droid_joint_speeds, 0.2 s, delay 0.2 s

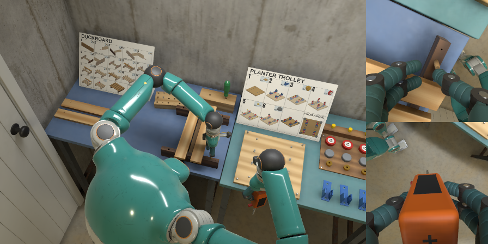R joints 134 102 -89 129 128 -102 84, 256 -301 393, 3 0 -100, 89 -46 2, 35, tips 0 -25 144, 12 27 146, -12 28 146. L joints 98 40 -91 104 -87 72 -46, 400 38 114, 1 0 -100, -64 -77 -1, 13, tips 0 16 145, 12 -15 147, -12 -14 146. Torso joints 489. Base. Camera -256 -487 1483, 40 43 -81, 73 -69 -1

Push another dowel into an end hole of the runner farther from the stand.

[0.00, -0.02, 0.00, -0.01, 0.00, 0.01, 0.00, 0.84, 0.000, 0.000, 0.000, 0.000, 0.000, 0.000, 0.000, 0.000, 0.000, -0.07, -0.03, -0.04, -0.02, -0.07, -0.05, 0.00, 0.89, 0.000, 0.000, 0.000, 0.000, 0.000, 0.000, 0.000, 0.000, 0.000, 0.000, 0.000, 0.000, 0.00]
